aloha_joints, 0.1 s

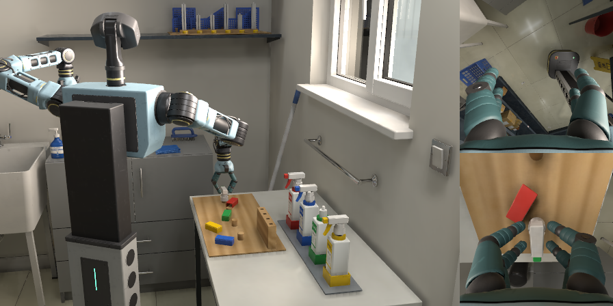R joints 59 30 -81 61 -110 77 95, 528 -224 68, -8 -4 -100, -47 88 0, 32, tips 19 -24 131, 19 24 131, -19 24 131, -19 -24 131. L joints 29 111 -13 118 115 -96 111, 342 411 435, 0 0 -100, 0 -100 0, 112, tips 19 66 131, 19 -66 131, -19 -66 131, -19 66 131. Torso joints 830. Base. Camera -1424 -888 840, 91 30 -28, 31 -95 0
[0.508, 1.946, -0.235, 2.052, 2.002, -1.674, 1.936, 1.00, 0.019, 0.066, 0.131, 0.019, -0.066, 0.131, -0.019, -0.066, 0.131, -0.019, 0.066, 0.131, 1.037, 0.518, -1.415, 1.067, -1.918, 1.338, 1.651, 0.29, 0.019, -0.024, 0.131, 0.019, 0.024, 0.131, -0.019, 0.024, 0.131, -0.019, -0.024, 0.131, 0.830, 0.000, 0.000, 0.000]

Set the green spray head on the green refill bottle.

[0.508, 1.946, -0.235, 2.052, 2.002, -1.674, 1.936, 1.00, 0.019, 0.066, 0.131, 0.019, -0.066, 0.131, -0.019, -0.066, 0.131, -0.019, 0.066, 0.131, 1.037, 0.517, -1.415, 1.063, -1.917, 1.337, 1.649, 0.23, 0.019, -0.020, 0.131, 0.019, 0.019, 0.131, -0.019, 0.019, 0.131, -0.019, -0.019, 0.131, 0.830, 0.000, 0.000, 0.000]
